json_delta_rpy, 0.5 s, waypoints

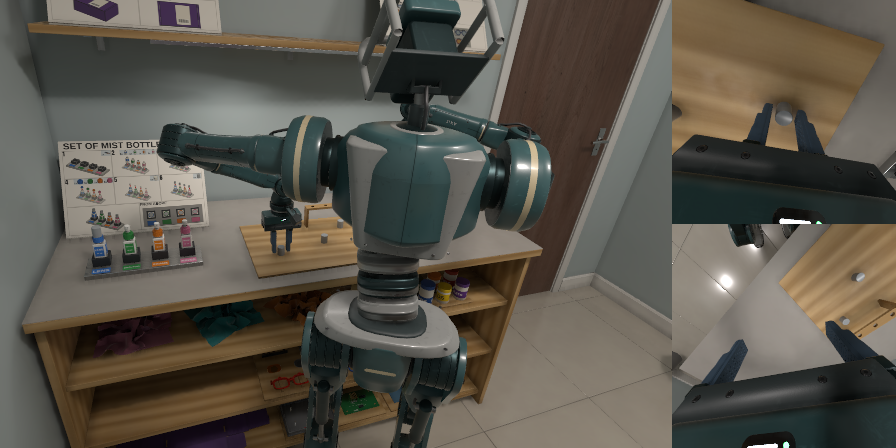R 417 3 256, 0 0 -100, 0 100 0, 110. L 283 334 31, 0 0 -100, -52 86 0, 33. Base. Camera -767 36 663, 89 11 -44, 17 -98 8

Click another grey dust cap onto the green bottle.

{"right": {"position": {"x": -0.1, "y": 0.0, "z": 0.0}}, "left": {"position": {"x": 0.1, "y": -0.3, "z": -4.5}, "rotation": {"roll": -0.6, "pitch": 0.0, "yaw": 0.0}, "grip": 0.00}, "base": {"forward": 0.1, "left": 0.1, "turn_left": 0.0}}
